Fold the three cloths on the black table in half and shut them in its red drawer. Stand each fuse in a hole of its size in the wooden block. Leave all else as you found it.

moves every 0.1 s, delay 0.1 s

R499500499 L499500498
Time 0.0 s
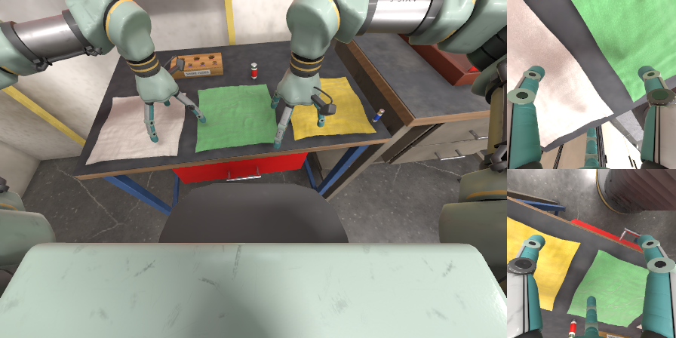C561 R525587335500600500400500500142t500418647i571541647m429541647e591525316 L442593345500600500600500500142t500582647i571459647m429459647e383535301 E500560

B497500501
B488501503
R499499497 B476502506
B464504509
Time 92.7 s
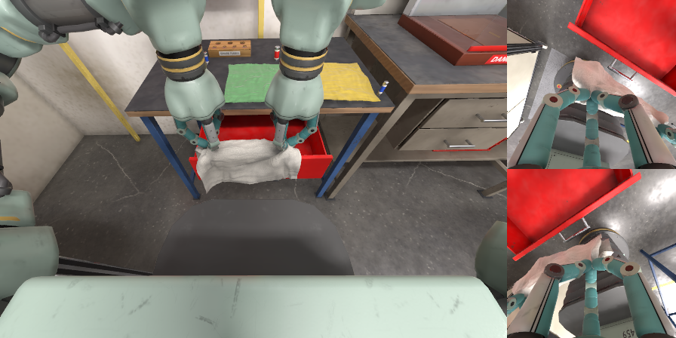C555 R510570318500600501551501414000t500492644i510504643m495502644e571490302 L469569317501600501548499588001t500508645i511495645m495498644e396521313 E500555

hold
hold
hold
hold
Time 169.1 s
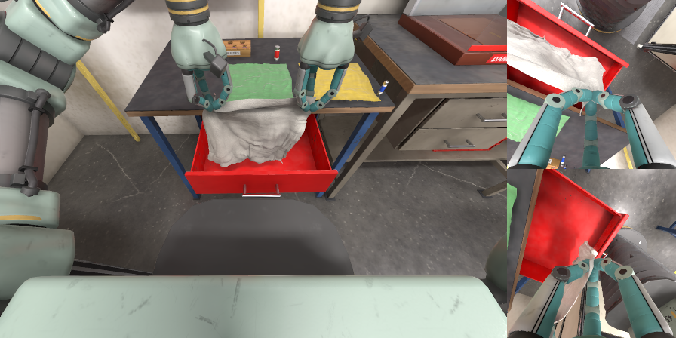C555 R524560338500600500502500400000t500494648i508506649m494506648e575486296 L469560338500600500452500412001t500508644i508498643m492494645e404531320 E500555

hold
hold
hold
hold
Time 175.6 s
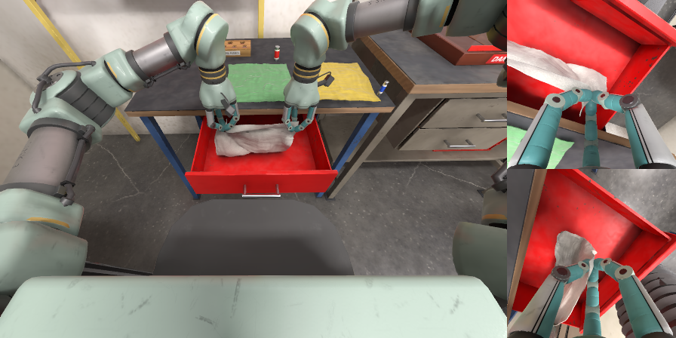C555 R523593356500600500502500400000t500494648i508506649m494506648e573511316 L469593354500600500446500416001t500508644i508498643m492494645e405552323 E500555

R500512477 L499512477e505515501
R499512477 L498512477e506518501
R499511477 L498511477e507520501
R499511477 L498511476e508520501
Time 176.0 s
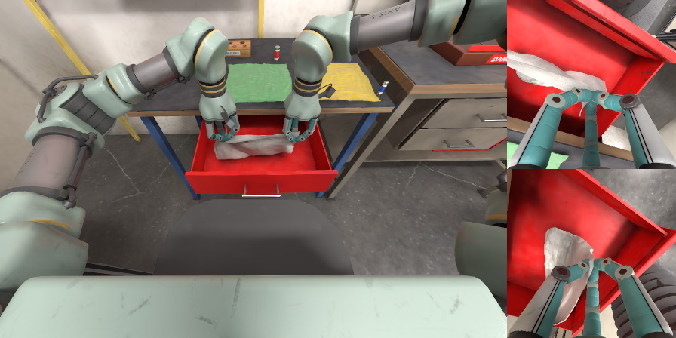C555 R523597349500600500502500400000t500494648i508506649m494506648e576512316 L469597347500600500446500416001t500508644i508498643m492494645e403557322 E500555

R499510476 L499511476e509521501
R499509477 L499510477e510520501
R500508479 L499509479e512516502
R500507483 L499507483e511513502
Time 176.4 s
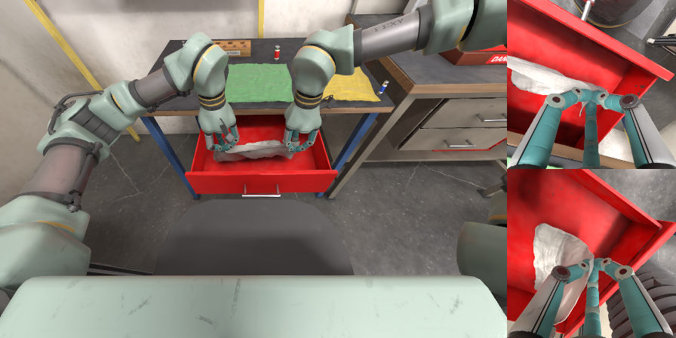C555 R523600341500600500502500400000t500494648i508506649m494506648e578512315 L469600340500600500446500416001t500508644i508498643m492494645e402564320 E500555

R500506487 L499506486
R499504492 L499504491
R499502495
hold
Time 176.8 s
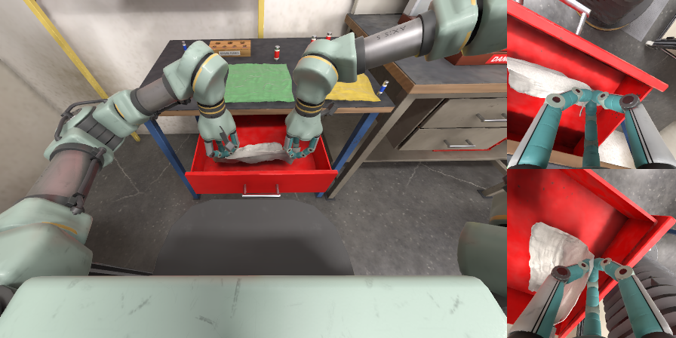C555 R524602338500600500502500400000t500494648i508506649m494506648e579513315 L469601336500600500446500416001t500508644i508498643m492494645e402568320 E500555

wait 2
R499503499 L498504499
R498506500 L498507499
R497510500 L497511499
R496513501 L496513500
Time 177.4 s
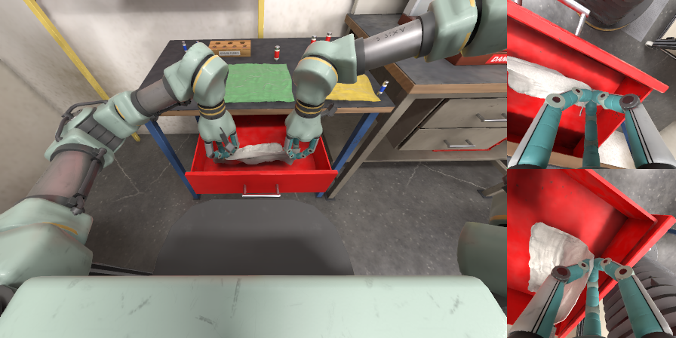C555 R523602337500600500502500400000t500494648i508506649m494506648e579513315 L469602336500600500446500416001t500508644i508498643m492494645e402569320 E500555

R495515502 L495515500
R494516503 L494516500
R494514504501499500500 L494515501
R494512505 L494513502
